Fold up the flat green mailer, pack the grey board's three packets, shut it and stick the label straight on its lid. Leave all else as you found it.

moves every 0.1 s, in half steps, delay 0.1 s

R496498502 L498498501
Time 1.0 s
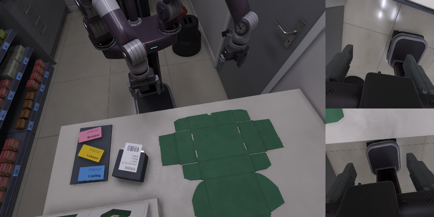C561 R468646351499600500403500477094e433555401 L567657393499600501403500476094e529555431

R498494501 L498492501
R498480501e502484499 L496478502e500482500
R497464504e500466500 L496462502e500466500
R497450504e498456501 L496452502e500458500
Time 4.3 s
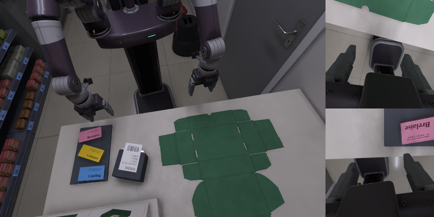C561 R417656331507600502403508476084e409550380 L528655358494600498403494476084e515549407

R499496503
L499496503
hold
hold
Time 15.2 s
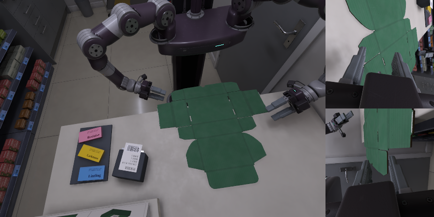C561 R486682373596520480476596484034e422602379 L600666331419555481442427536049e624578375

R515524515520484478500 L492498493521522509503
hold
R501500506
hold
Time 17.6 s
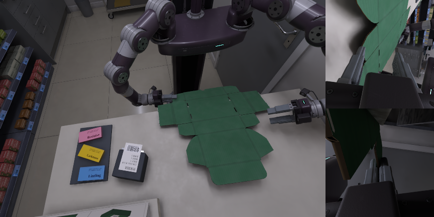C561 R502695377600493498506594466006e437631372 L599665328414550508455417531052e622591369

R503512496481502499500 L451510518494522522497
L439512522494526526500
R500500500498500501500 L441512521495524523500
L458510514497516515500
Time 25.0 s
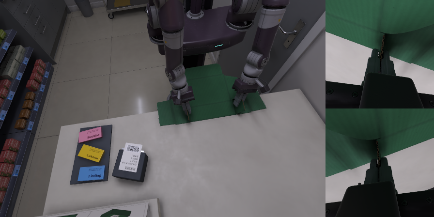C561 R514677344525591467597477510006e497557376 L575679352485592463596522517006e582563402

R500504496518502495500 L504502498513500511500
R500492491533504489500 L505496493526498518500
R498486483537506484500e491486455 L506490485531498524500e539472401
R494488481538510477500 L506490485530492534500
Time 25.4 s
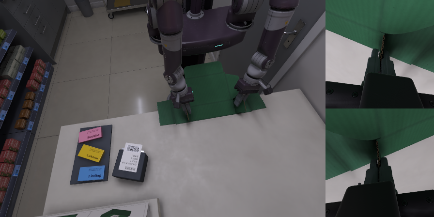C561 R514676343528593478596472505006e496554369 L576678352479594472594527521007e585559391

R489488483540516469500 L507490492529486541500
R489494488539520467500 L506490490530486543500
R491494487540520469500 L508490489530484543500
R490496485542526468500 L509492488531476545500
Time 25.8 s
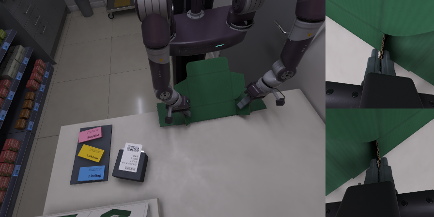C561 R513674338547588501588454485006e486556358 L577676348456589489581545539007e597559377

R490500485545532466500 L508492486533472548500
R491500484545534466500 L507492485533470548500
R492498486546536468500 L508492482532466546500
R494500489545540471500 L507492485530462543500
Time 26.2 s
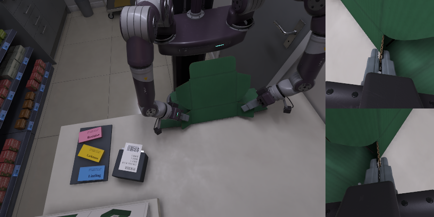C561 R512673334566574512570446454006e475567352 L579675345434575496555552565008e609569372

R497502490546546475500 L506494485530458538500
R497500490545548478500 L505494484534454536500
R498500488546552480500 L504496482537448534500
R500502487551564481500 L503498480543434533500
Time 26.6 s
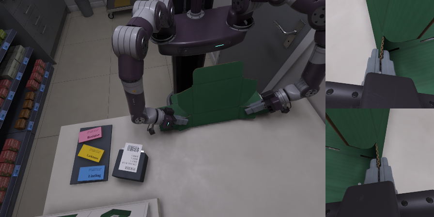C561 R511673330584553508534459415006e467578349 L581674340416553487511540591006e617579371

R502504487552568487500 L501500481545432528500
R502504492542550493500 L500502487536450517500
R501504497527528499524 L501502493525470509524
R500502500512512500500 L501502497512488505500
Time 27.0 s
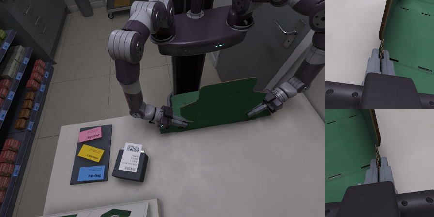C561 R511674326588546486489492401006e464580350 L581675336419546464464508593006e619581373

R501500502
L500498500
R494494501500494504500 L507492501502504495500
R476480493502482520500 L530480502507516480500
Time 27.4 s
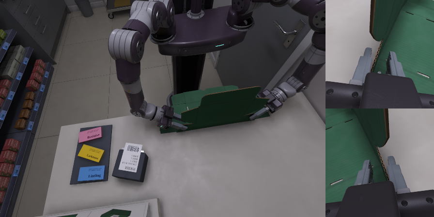C561 R511674326587547484483497401030e464580350 L581675336420546462459502591030e619581373

R456468485505472534500 L553468501512528468500
R447464483503468539500 L562464500514534463500
R448462488503472539500 L560462506514528463500
R457462512504488532500 L544462526511512469500
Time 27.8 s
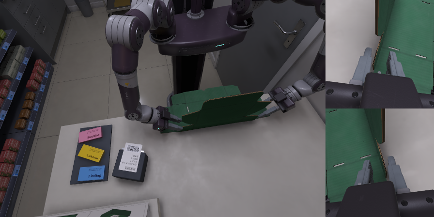C561 R503669323577564500502498400030e466569352 L591669336426564480476502597030e618570374

R467466532501500522500 L527466540506500478500
R482480526 L512478530503498489500
hold
R500500500 L500500500
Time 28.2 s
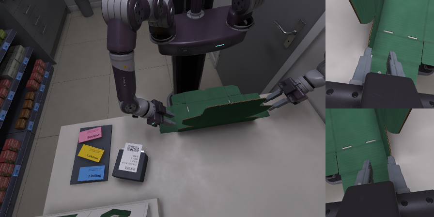C561 R496662327565576504506500400030e467558357 L598663341437576487480500598030e616559379

hold
hold
hold
R498496505 L499498507
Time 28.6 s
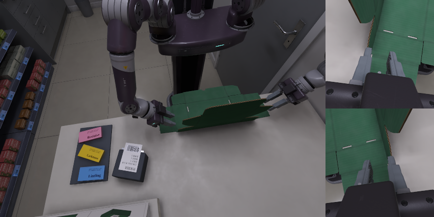C561 R496663326565576504507500400030e467558357 L598663341437576487480500598030e616559379

R500496504 L498498505
hold
hold
hold
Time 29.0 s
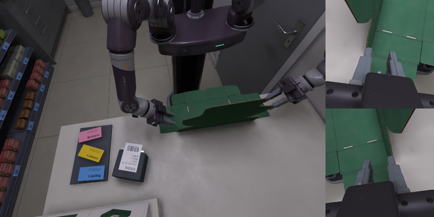C561 R496662327565576504507500400030e467558357 L598663341437576487480500598030e616559379

B494500500
B480501500
B465501500
B456501500
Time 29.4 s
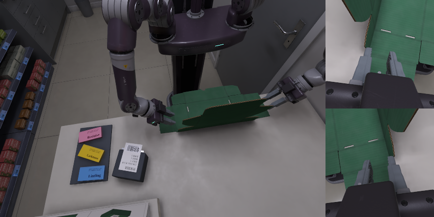C561 R495663329564576505507501400030e467558361 L598664344437576488480499598030e616559383

B454501500
B461501500
B475501500
B490500500
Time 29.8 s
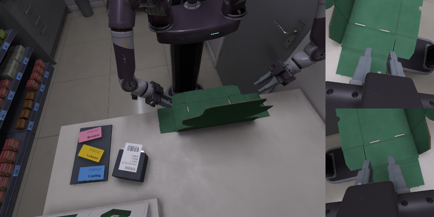C561 R493661349565576504507499400030e465558380 L596662364437576487480501598030e614559402

hold
hold
hold
hold
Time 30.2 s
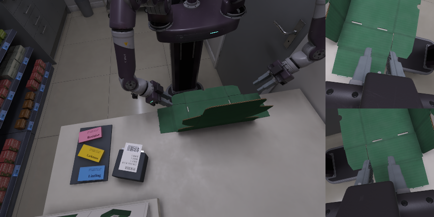C561 R493663351564576505507500400030e465558382 L595663366437576488480500598030e613559404

hold
hold
hold
hold
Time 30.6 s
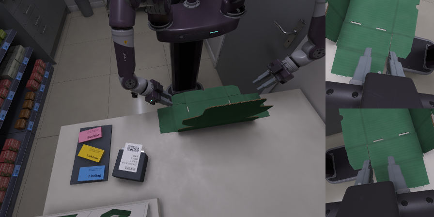C561 R493662352565576504507500400030e465558382 L595663367437576487480500598030e613559404

hold
R521512543472496490506 L491498516511480499497
R541526583445492482510 L482500526524458498493
R543530600435492481500 L479502532529450498500
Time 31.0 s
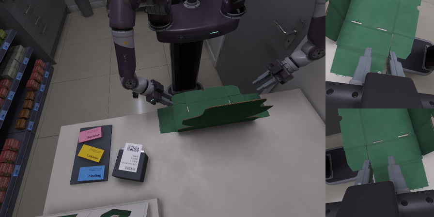C561 R495664355567574499508492401037e464557383 L595663367438577486474497597028e613558405

R545532599435490481504 L480502529529450498495
R548534592433492482500 L479502528529452498500
R553534585431494485503 L480504527529452498496
R564538572424498489500 L481504528529452498500
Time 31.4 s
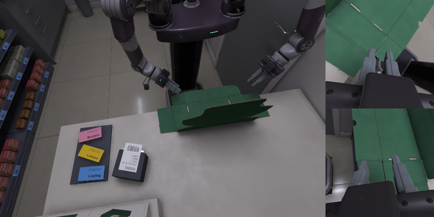C561 R504670373577559475510450414044e456570384 L591664373444581481444480580018e609552407

R571542555420502491500 L481502531527452499495
R560558538429506495500 L481502533527452499500
R543568524443506497500 L481502531530452500500
R522544515467504498500 L481502531530454500500
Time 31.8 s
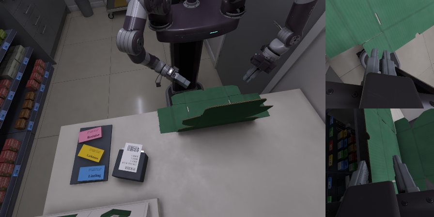C561 R519681387581527447505408461047e459607385 L586665380454587480417466543008e604548409

R507514508 L481502531529454498492
L481502531529452498500
R499500503500500500500 L481502531527456499500
L488500520515474499500
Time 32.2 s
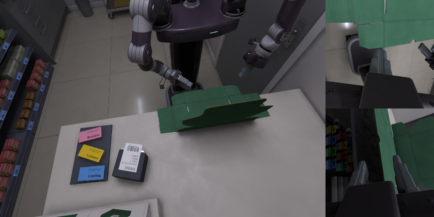C561 R522687389580518443503403475047e463619388 L582665385461591484408462507000e598544409

L497500506504492500500
hold
hold
R501498502
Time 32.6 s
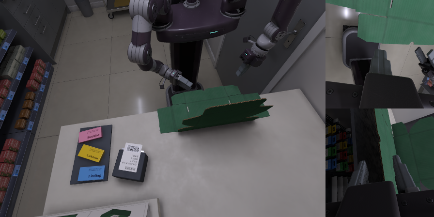C561 R522687389580518443503403475047e463619388 L580666388464592487408463488000e596544409

hold
hold
L500500500
hold
hold
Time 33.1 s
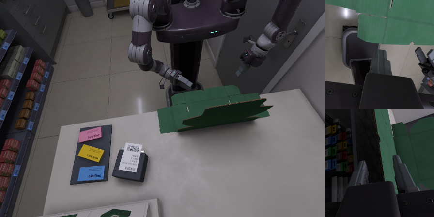C561 R522687389580518443503403475047e463619388 L580666388464592487408462488000e596544409

hold
R502498478
R504498452500498500497
R505498443
R504498445
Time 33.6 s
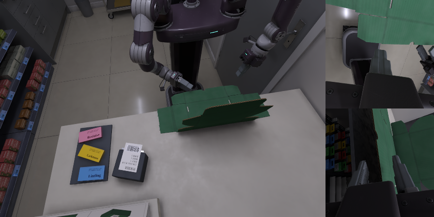C561 R523687384580518443503403474044e467617385 L580666388464592487408462488000e596544409

R504492461
R504488477500500500460
R501492490500500500460
R499496498500500500485
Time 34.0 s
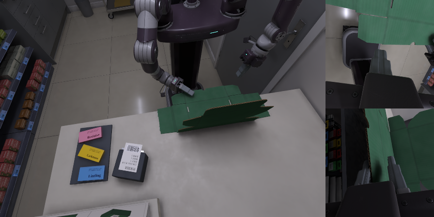C561 R524686374581518444504403474014e471612382 L580666388464592487408462488000e596544409

hold
hold
hold
R501498502503502501500
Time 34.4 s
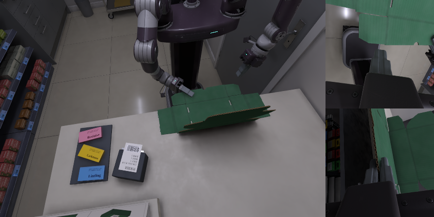C561 R524686374581518444503403475007e471612382 L580666388464592487408462488000e596544409

R499492503518502504500
R499486503538500507500
R501482502561500508500
R503478501581500511500
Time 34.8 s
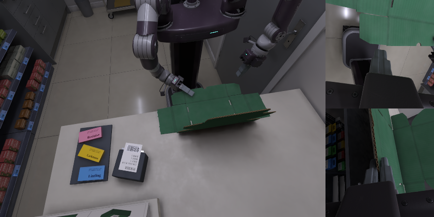C561 R524684374580530448506410457007e472605380 L580666388464592487408462488000e596544409

R504480500590498510500
R504482500593498511500
R504486498591500512500
R503492496582500512500
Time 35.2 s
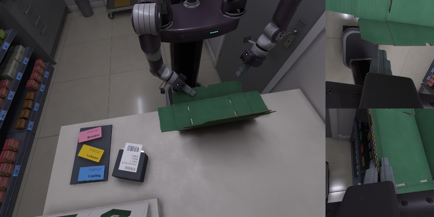C561 R524680373577559474511448415008e478578378 L580666388464592487408462488000e596544409

R499498498567500509500
R497504499549502507500
R498506501528502505500
hold
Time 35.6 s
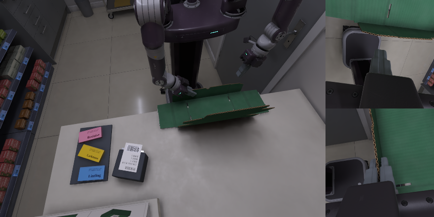C561 R524678372571570507513497401007e482569376 L580666388464592487408462488000e596544409

R500504504504500500500
hold
hold
L498536517
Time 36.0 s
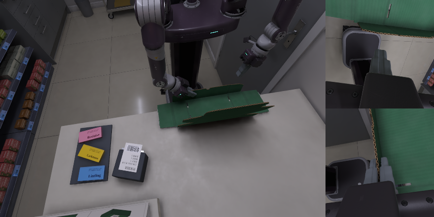C561 R524678372571570508513499401007e483569376 L580666388464592487408462488000e596544409

L499574528
L501584515499498498500
L502578492
L507546462
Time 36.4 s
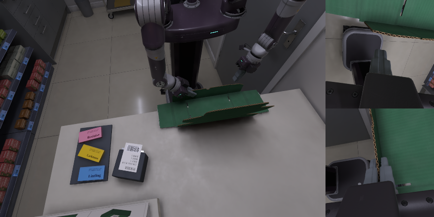C561 R524678372571570509513499401007e483569376 L580681391464592486408462488000e599556404

L511514437500500500500
L509498429503500501500
L499498432504502500500
L475498434504502500500
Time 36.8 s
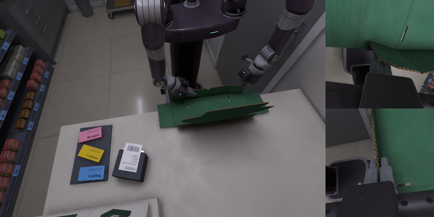C561 R525678372571570508512499401007e483569376 L582685378464592488408462487000e600562397

L451498440504502500500
L437498459507502501500
L436496483510504501500
L441496505508502502500
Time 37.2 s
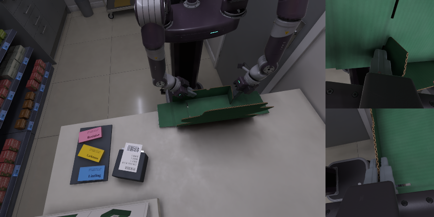C561 R524678371571570508512499401007e483569376 L573685367464593494408463488000e591564390

L448498522504500503500
L460498531
L479498528
L513498495
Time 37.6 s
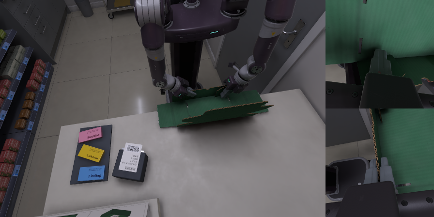C561 R524679372571570509513499401007e483569376 L561685371463593498408463487000e582564390

L548500467
L567500473496498500500
L570498494488496500500
L567488507481494503500
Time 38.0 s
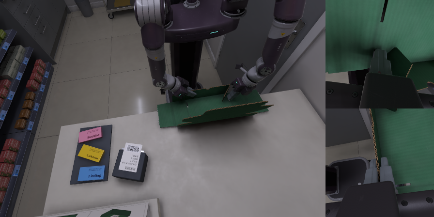C561 R524678372571570509513500401007e483569376 L572685366462593495408462487000e588565390

L563482502479492507500
L568490465479490511500
L573500426481490515500
L575504407480490518500
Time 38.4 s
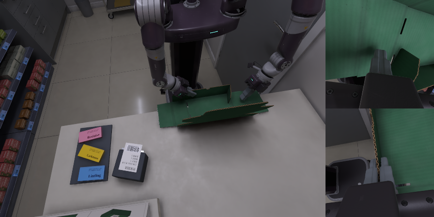C561 R524678372571570509513499401007e483569376 L587683361457587478412454488000e602565394

L568504404482490517500
L546502397487494509500
L518500390
L469500401497498504500
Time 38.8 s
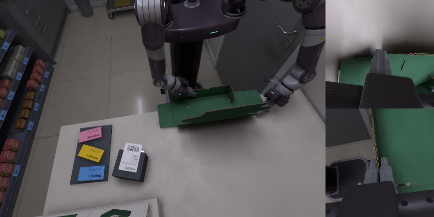C561 R524678372571570509513499401007e483569376 L599684339450580467418444489000e612577392

L432504430498498505500
L445504503497498504500
L475500571
L482498596
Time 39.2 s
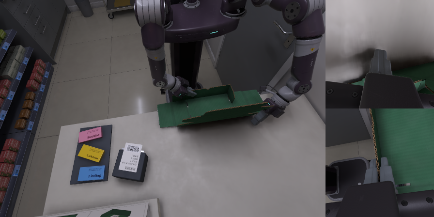C561 R524678372571570509513499401007e483569376 L590685332448578466420441489000e606583388

L473500592502502499500
L442502577509504488500
L423500551511504474500
L420500521500498466500
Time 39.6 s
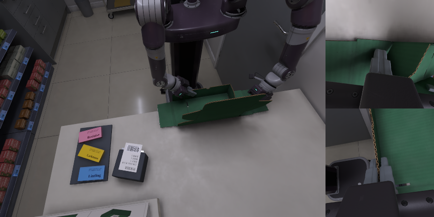C561 R524678372571570509513499401007e483569376 L582685349453582468416447488000e604573391

L431498499487492464500
L459498500488494474500
L484498504
hold
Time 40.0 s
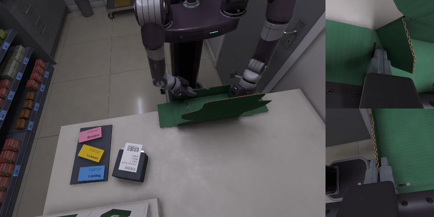C561 R524678372571570509513499401007e483569376 L570685350473588462407466487000e585567392

hold
Re500506496 Le499504510
hold
hold
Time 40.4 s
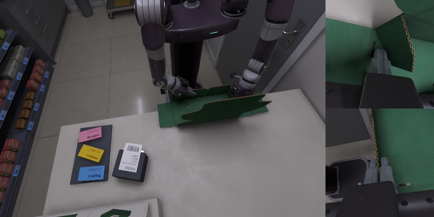C561 R524678372571570509513500401007e483569376 L570685350473588462407466488000e584567393

L479498477496498500500
L461500458493496499500
L466498455495498498500
L483498468
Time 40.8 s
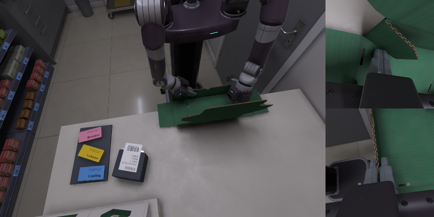C561 R524678372571570508512499401007e483569376 L565685344474587459407466487000e580568392

L509498513
L532498558501502502500
L549498557511506512500
L561498533521510523500
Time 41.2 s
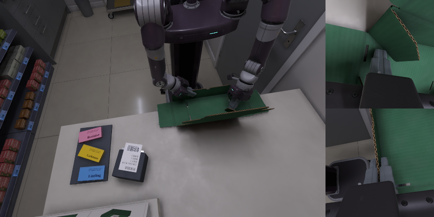C561 R524678372571570509513499401007e483569376 L569685349472587460407465488000e582568393

L568496520519508519500
L568488513510504506500
L556478494501502515500
L538476474498502538500
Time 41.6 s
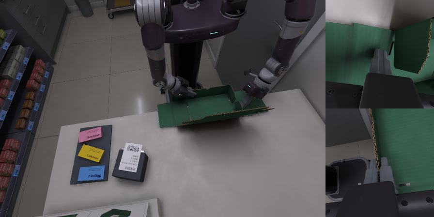C561 R524678372571570509513500401007e483569376 L581683352462588471411457488000e597567392

L525476454498504547500
L514476438497504545500
L501474422497504540500
L490470410499504535500
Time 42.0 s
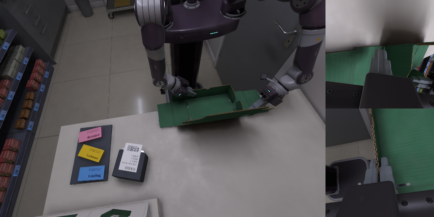C561 R524678372571570509513500401007e483569376 L588677340434569471430429491000e610576392

L482452421498502526500
L475430445497500515500
L476432486498500508500
L484454529
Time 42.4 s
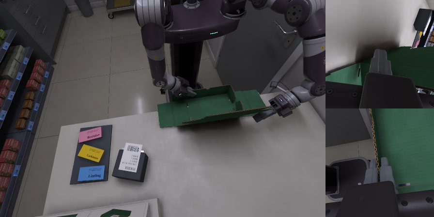C561 R524678372571570509513499401007e483569376 L584666326423558472442419492000e609586388

L489474547
L491486546
L496494525
L499498498
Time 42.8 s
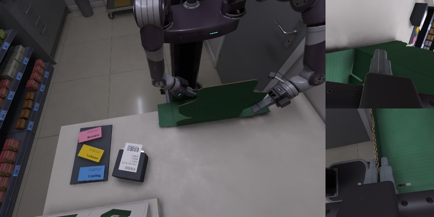C561 R524678372573568508512499401007e482570375 L582661335423557472443418492000e609575391

L506504481
L512510475
L524538498499498494500
L537572530500496484500
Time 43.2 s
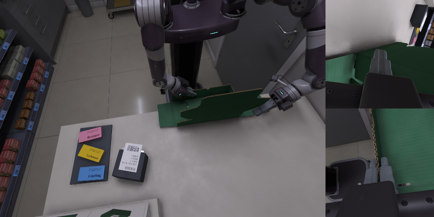C561 R524679372571570508512499401007e483570376 L584664331423557472442419492000e609579390

L528572569499494478500
L511548603496492472500
L497524620493490467500
L494516626491488462500
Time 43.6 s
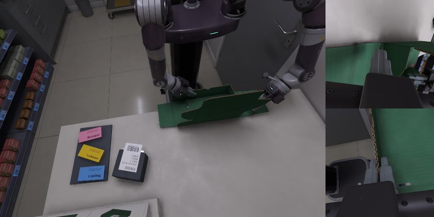C561 R524679372571570509513499401007e483569376 L589677348435569467430429491000e613576393

L493512625488488461500
L490512624487486459500
L491526621483486461500
L496544614482486467500
